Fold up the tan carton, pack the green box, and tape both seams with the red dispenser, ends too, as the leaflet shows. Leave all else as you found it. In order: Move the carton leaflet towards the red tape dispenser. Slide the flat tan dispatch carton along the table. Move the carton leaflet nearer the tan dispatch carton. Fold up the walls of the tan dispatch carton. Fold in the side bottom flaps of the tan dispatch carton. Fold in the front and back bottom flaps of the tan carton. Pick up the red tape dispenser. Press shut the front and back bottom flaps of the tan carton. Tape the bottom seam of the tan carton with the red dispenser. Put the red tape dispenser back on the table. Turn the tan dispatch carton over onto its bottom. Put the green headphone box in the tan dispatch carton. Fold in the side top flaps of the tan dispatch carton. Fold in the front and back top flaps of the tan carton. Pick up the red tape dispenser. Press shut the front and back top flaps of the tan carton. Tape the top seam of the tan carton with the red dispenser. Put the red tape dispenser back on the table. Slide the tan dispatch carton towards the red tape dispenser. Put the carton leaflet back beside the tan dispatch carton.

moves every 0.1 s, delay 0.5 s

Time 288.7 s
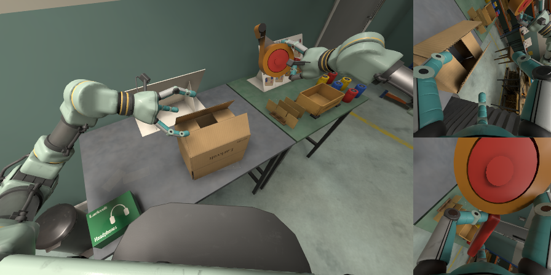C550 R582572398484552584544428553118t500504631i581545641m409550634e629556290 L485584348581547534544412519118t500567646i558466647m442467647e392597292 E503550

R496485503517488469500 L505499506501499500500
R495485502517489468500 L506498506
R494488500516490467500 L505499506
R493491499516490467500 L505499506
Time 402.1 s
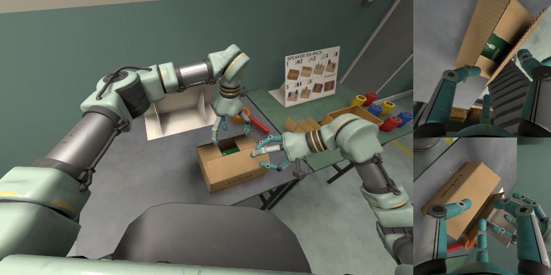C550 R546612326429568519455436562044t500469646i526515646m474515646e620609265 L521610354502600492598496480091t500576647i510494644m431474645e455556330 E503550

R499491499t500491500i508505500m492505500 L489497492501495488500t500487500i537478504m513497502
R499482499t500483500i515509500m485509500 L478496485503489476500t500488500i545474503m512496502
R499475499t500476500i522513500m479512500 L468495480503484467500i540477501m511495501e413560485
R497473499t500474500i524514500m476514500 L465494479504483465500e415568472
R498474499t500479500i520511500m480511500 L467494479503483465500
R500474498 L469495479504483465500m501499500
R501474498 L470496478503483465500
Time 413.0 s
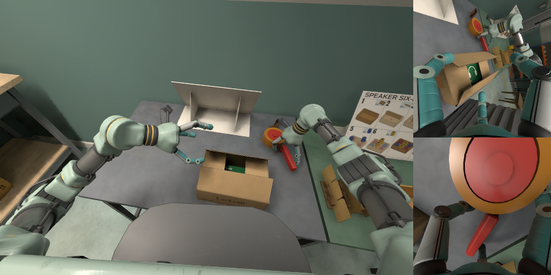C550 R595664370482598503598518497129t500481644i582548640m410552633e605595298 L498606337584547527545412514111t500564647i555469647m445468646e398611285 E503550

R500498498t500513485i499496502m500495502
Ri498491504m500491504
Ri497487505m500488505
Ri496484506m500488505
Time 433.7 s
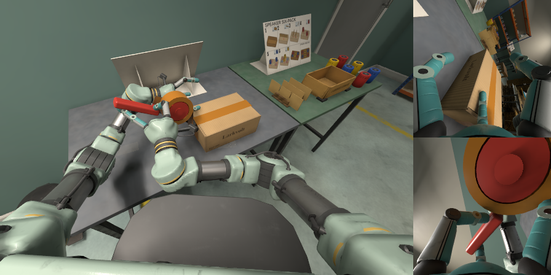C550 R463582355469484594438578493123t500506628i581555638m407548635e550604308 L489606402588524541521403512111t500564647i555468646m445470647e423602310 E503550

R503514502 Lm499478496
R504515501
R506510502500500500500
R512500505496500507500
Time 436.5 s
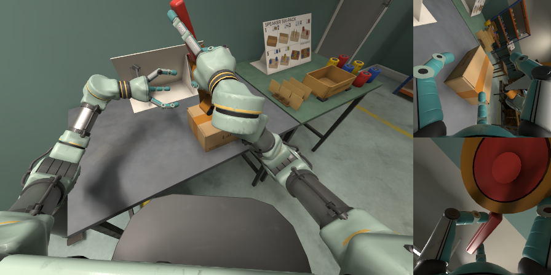C550 R502542361475496597406524476121t500505629i582552638m408548635e558600310 L469590389587525542523403511112t500564647i555468646m445468646e402599299 E503550

R501498498
hold
R502498498 L502499498
R504498498 L503498498
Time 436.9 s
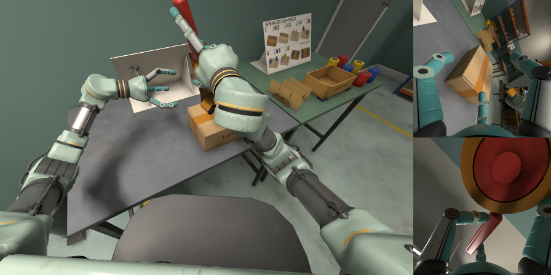C550 R503542361475497597406524477121t500505629i582552638m408548635e558600310 L468590388587525541523403511112t500564647i555468646m445468647e402599299 E503550

hold
hold
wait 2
R501496498 L501497499
R501490498e504490501 L501491499e504493502
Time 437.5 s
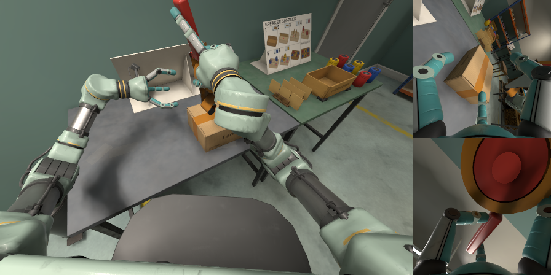C550 R503542361475497597406524477121t500505629i582552638m408548635e558600310 L469590388587525541523403511112t500564647i555468646m445468647e402599299 E503550

R501481498e504481501 L501482499e504484502
R501471498e503472502 L501472498e503475502
R501467498e500469502 L501467498e501471503
R501467498e500470503 L501468498e501471503
R501471499e501472501 L500471499e502473503
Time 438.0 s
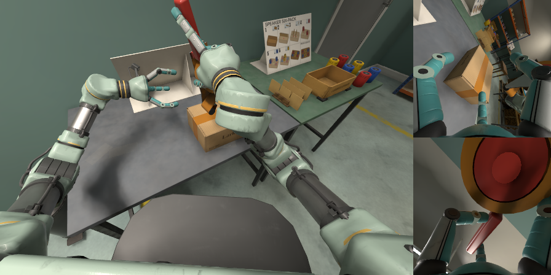C550 R503542361476497597406524477121t500505629i582552638m408548635e558600310 L469590388587525541523403511112t500564647i555468646m445468647e402599299 E503550

R501474499e504475500 L501475499e503475502
R501480499e506479498 L501481499e503478500
Re507487498 L502489498e503486500
hold
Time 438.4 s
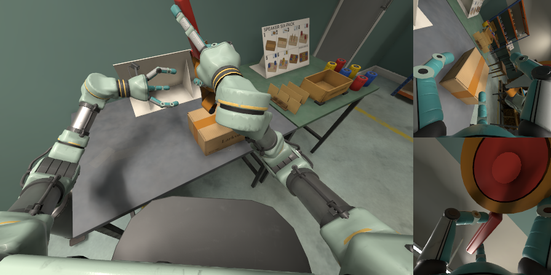C550 R503541361476497597406524477121t500505629i582552638m408548635e558600311 L469589388587525541523403511112t500564647i555468646m445468647e402600300 E503550

hold
hold
hold
hold
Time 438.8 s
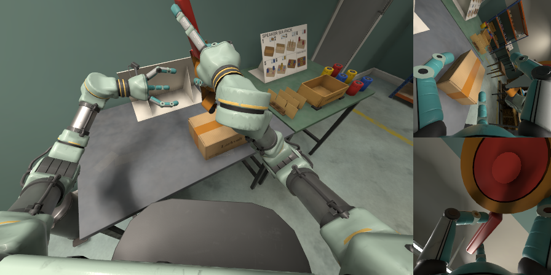C550 R503541361476497597406524477121t500505629i582552638m408548635e558600311 L469589388587525541523403511112t500564647i555468646m445468647e402600300 E503550

B500499501
B503495508
B507488519
B512479531
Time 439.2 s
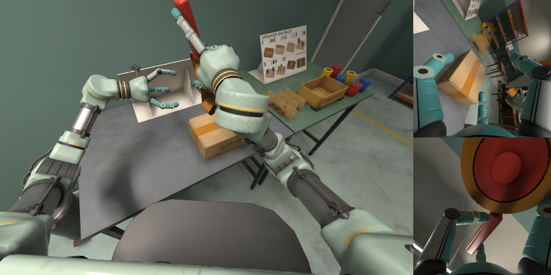C550 R503542361475497597406524477121t500505629i582552638m408548635e559600310 L469590388587525541523403511112t500564647i555468646m445468647e403600299 E503550

B516472542
B520465553
L502498499 B524459563
B527454571
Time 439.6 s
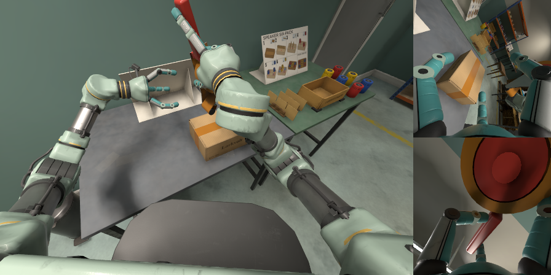C550 R504542361475496597406524477121t500505629i582552638m408548635e560600310 L469590389587525541523403511112t500564647i555468646m445468647e403600300 E503550

B530451577
B532449581
B533447583
B533446583
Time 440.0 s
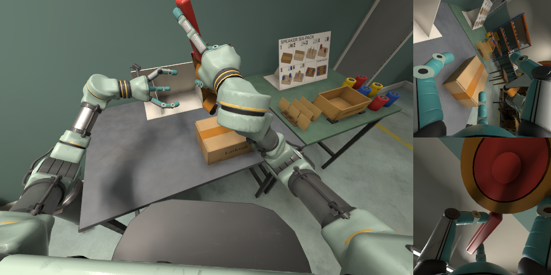C550 R504542361476497597406524477121t500505629i582552638m408548635e560600308 L470590389587525541523403511112t500564647i555468646m445468647e403600301 E503550

B533447582
B531450579
B528454573
B525458566
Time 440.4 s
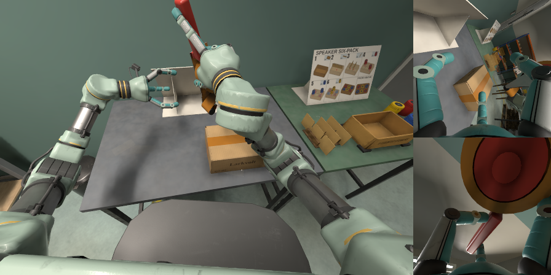C550 R504542361476497597406524477121t500505629i582552638m408548635e559600308 L469590389587525541523403511112t500564647i555468646m445468647e402600302 E503550

B522463557
B518469547
R500498497500500500500 B513476536
R499498497 B509484524
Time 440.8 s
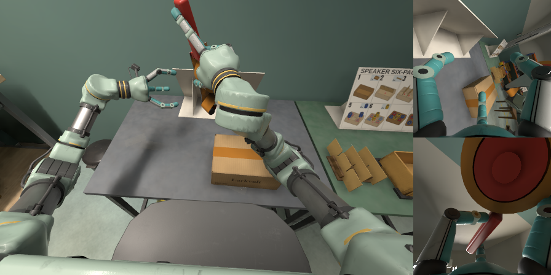C550 R503542361476497597406524477121t500505629i582552638m408548635e558600308 L469590388587525541523403511112t500564647i555468646m445468647e401600301 E503550

B504492512
hold
hold
hold
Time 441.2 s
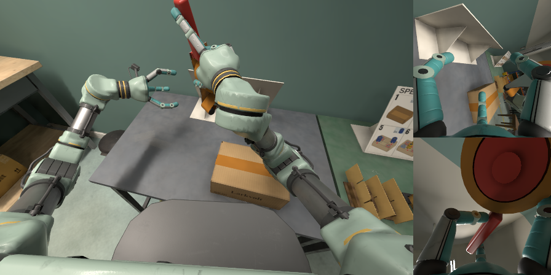C551 R503542361475497597406524477121t500505629i582552638m408548635e558600309 L469590388587525541523403511112t500564647i555468646m445468647e401600300 E503550

hold
hold
hold
hold
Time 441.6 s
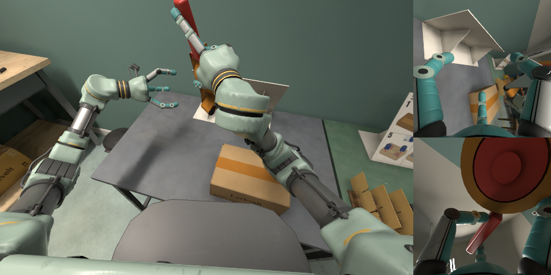C550 R503542361475497597406523477121t500505629i582552638m408548635e558600310 L469590388587525541523403511112t500564647i555468646m445468647e402600299 E503550

hold
R510510514491495506500
R520523530481491513500
R532530539473489521500
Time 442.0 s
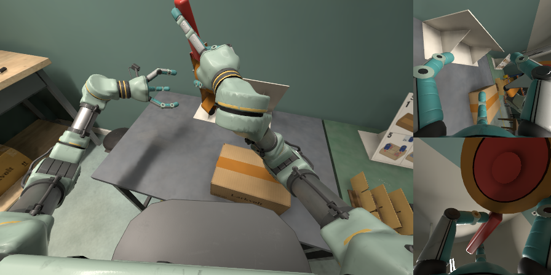C550 R503542361475497597406523477121t500505629i582552638m408548635e559600310 L469590388587525541523403511112t500564647i555468646m445468647e403600299 E503550

R535526534472490525500
R537519525472492527500
R536513517473494528500
R536508511474496529500
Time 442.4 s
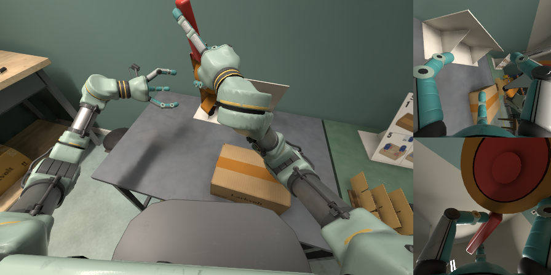C550 R505544364473501596406519473121t500505629i582552638m408548635e560600310 L469590388587525541523403511112t500564647i555468646m445468647e403600300 E503550

R537505507474498530500 L501498498
R538503504473500530500
R539502500472502529500
R539501497472504528500
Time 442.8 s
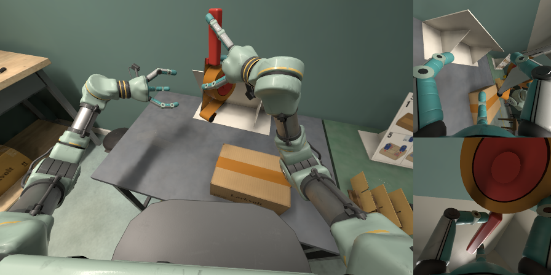C551 R515555375458522588410480462120t500505629i582551638m409548636e570602308 L469590388587525541523403511112t500564647i555468646m445468647e402600299 E503550

R539500494472506527500
R539500493472507527500
R540500492471509527500e531491491
R539502491471511526500
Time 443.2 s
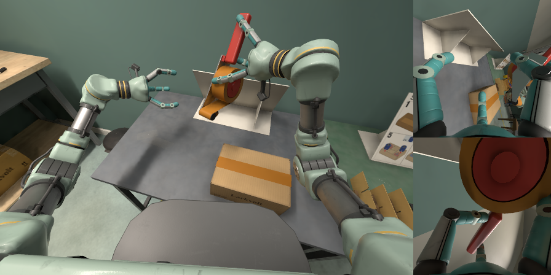C550 R528558378446532578425439473120t500504630i582550639m409548636e579601307 L469590388587525541523403511112t500564647i555468646m445468647e402600299 E503550

R539502490471512525500
R539504489471514524500
R540504489471515524500
R540506488471516523500e531491483
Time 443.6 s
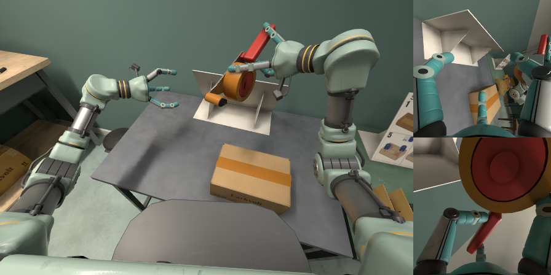C550 R541559376440538570449414503120t500504630i582549639m409548636e591597305 L469590388587525541523403511112t500564647i555468646m445468647e402600299 E503550

R539507488471517522500
R538508488471519521500
R538509489471520520500
R538511488472522520500
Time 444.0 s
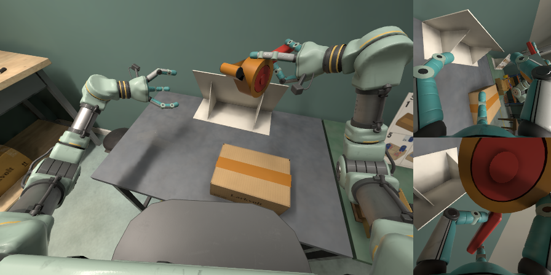C550 R554561373438544565479411539119t500504630i582549639m409548635e603594300 L469590388587525541523403511112t500564647i555468646m445468647e402600299 E503550

R538513487473523519500e525492477
R537514487473524518500
R536515487474524518500
R536517487474525517500
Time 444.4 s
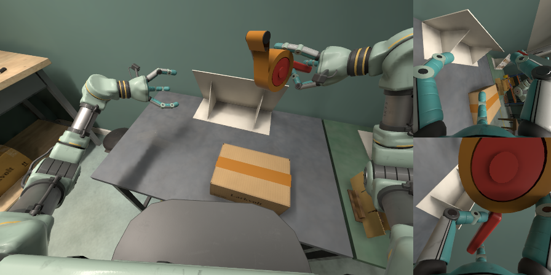C550 R568564370439550562512429569119t500504630i582549639m409548635e614590293 L469590388587525541523403511112t500564647i555468646m445468647e402600299 E503550

R536518486475526516500
R536519484475527515500e519488476
R535519483476528514500e517489477
R535520483476529513500
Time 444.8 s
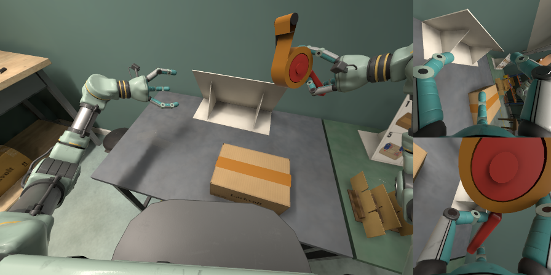C550 R581569366445557560546460580119t500504630i582549639m408548635e624587284 L469590388587525541523403511112t500564647i555468646m445468647e402600299 E503550

R534521483477530512500
R533522482478531511500
R533521481479531511500
R532522480479532510500
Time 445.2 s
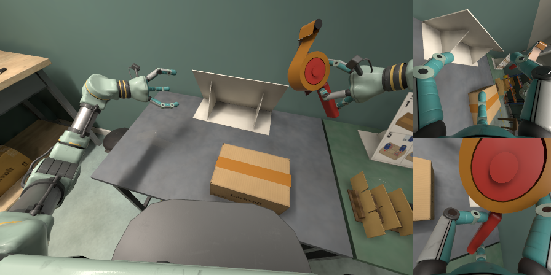C550 R594577362452566558574495567119t500504630i582549639m408548635e633582275 L469590388587525541523403511112t500564647i555468646m445468647e402600299 E503550

R530523481480530508500e508489485
R520533490481522504500e499500502
R508543500482511500500e490511520
R499551509482503498500
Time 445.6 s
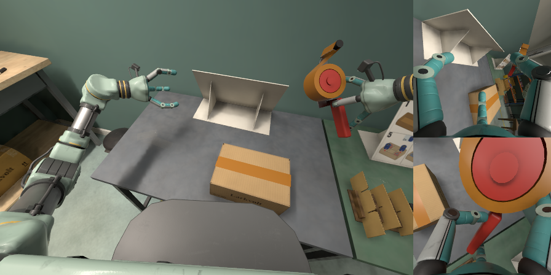C550 R606586356462576553592522534120t500504630i582549639m408548635e639577266 L469590388587525541523403511112t500564647i555468646m445468647e402600300 E503550

R496553512482500497500
R497553512482500496500
R497552511483500496500
R497552510484499496500
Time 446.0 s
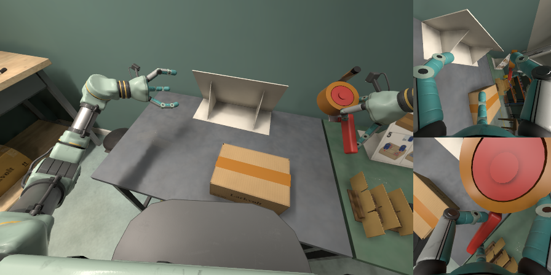C550 R616596351471585544594534496120t500504630i582550639m408548635e642573260 L469590389587525541523403511112t500564647i555468646m445468647e402600300 E503550

R497551509486499497500
R497548506491500498500e474521525
R498544503496500498500
R499541500
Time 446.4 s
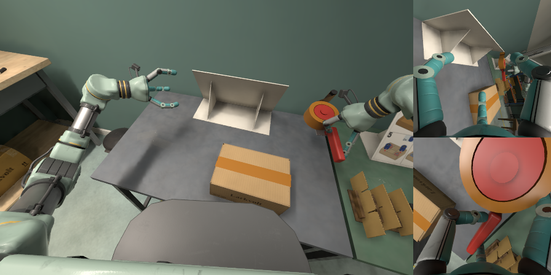C550 R616616354474594523595529488120t500504630i582550639m408548635e636578271 L469590388587525541523403511112t500564647i555468646m445468647e402600299 E503550

R500538498
R500529498
R499518499
R499510499
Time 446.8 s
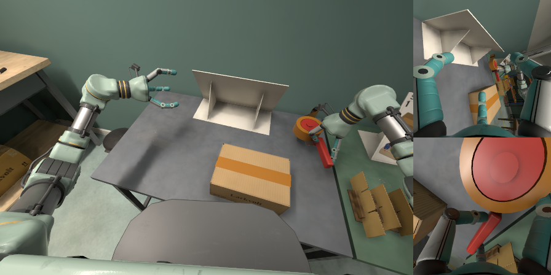C550 R615635357477597507596524484120t500504630i582550639m408548635e627584282 L469590388587525541523403511112t500564647i555468646m445468647e402600299 E503550

R499507499
R499504498
hold
hold
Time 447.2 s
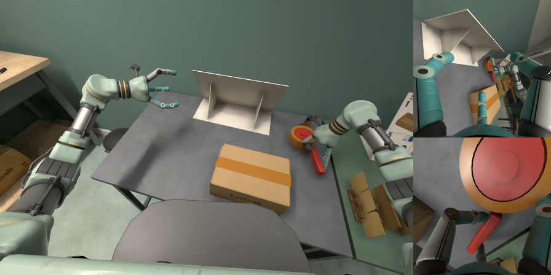C550 R615649357478597506596523484120t500504630i582550639m408548635e623591283 L469590388587525541523403511112t500564647i555468646m445468647e402600299 E503550

hold
Rt500482510
Rt500487505
Rt500487504
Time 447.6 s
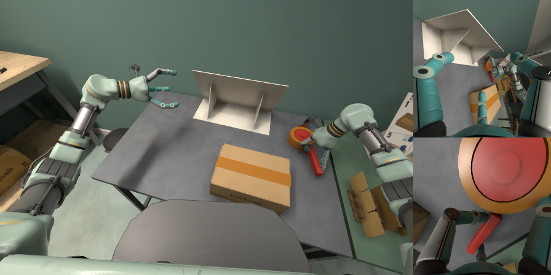C550 R616651358478597507596523484120t500504629i582550639m408548635e622592283 L469590388587525541523403511112t500564647i555468646m445468647e402600300 E503550

Rt500489500i498494502
R500499499t500487503
Rt500485504
Rt500484504i498498501
Rt500486502
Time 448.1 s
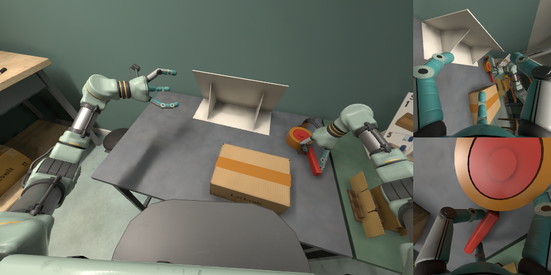C550 R615651358478597507596523484115t500494635i581542641m409541638e622593283 L469590389587525541523403511112t500564647i555468646m445468647e402600300 E503550

Rt500491501
hold
Rt500499500
Rt500501499
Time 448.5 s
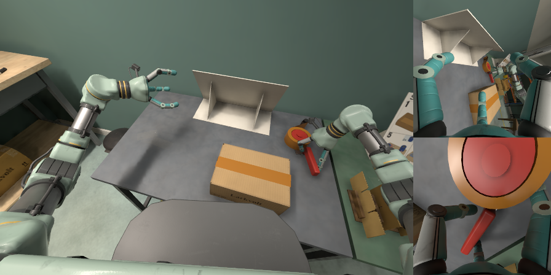C550 R615652358478597508596523484121t500480637i580538643m411538640e622593282 L469590388587525541523403511112t500564647i555468646m445468647e402600300 E503550

hold
Rt500502499
hold
R498498499
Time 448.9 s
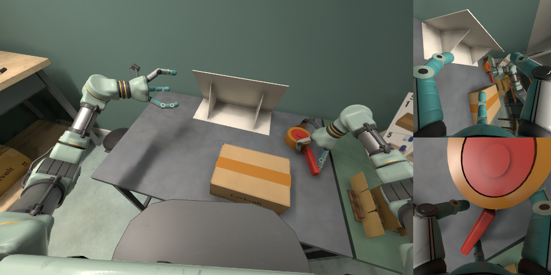C550 R616652358478597508596523484130t500466639i580538643m411538640e622593282 L469590388587525541523403511112t500564647i555468646m445468647e402600299 E503550

R497498499
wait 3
R505499498
R510495498
R510477498
R506455498t500500503
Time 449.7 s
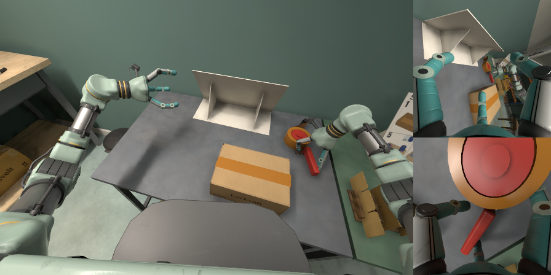C550 R615652358478597508596523484128t500468638i580538643m411538640e622593283 L469590388587525541523403511112t500564647i555468646m445468647e402600299 E503550

R502440498501500500500t500500505
R500435497502500500500t500499505
R500435494506500501500t500499504
R500435491510500502500e520478484
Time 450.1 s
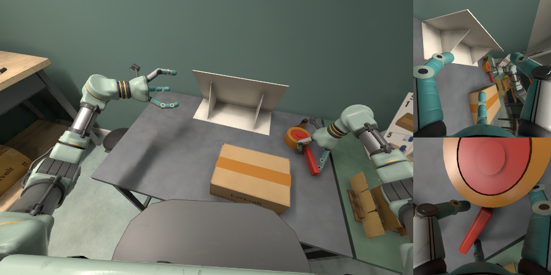C550 R617651358478597507596523484128t500468638i579537643m411538640e622593283 L469590388587525541523403511112t500564647i555468646m445468647e402600299 E503550

R501436489512500502500e520481479
R501436489513500502500
R501436489513500502500
R501436490514500503500t500501500
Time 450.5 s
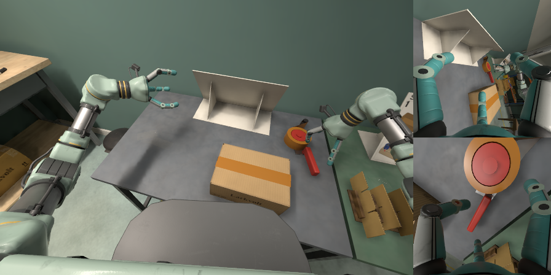C550 R618632357478597509596523484128t500468643i579537643m411537640e627585282 L469590388587525541523403511112t500564647i555468646m445468647e402600299 E503550

R501436490514500503500
R501437490514500503500e511481485
R501436489513500502500e509481487
R500440490513500502500e506485492
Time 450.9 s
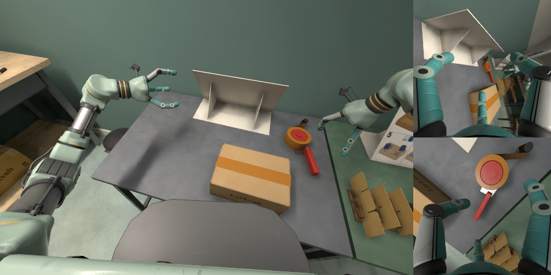C550 R618610355476594523596527488128t500467645i579537643m411537640e635577275 L469590388587525541523403511112t500564647i555468646m445468647e402600300 E503550

R500457492509500502500e504488495
R499478496
hold
hold
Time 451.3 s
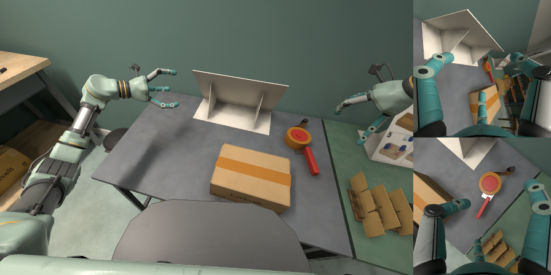C550 R619588352474588539595532493128t500468645i579537643m411537640e641568267 L469590389587525541523403511112t500564647i555468646m445468647e402600300 E503550

hold
L510511483500507502500
L521524467500514505500
L530535455499519507500
